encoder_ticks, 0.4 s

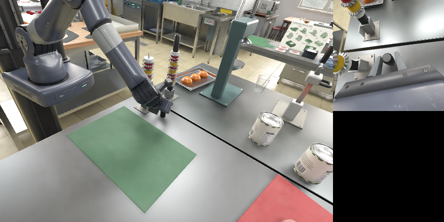R joints 0 60 73 54 61 57, 589 157 39, 1 70 -71, 100 -1 0, 36. Torso joints 495. Base. Camera 859 -420 512, -32 73 -61, 87 48 11
2048,2729,2877,2657,2738,2695,36,495,0,0,2048

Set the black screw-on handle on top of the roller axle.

2047,2729,2877,2657,2738,2697,20,495,0,0,2048
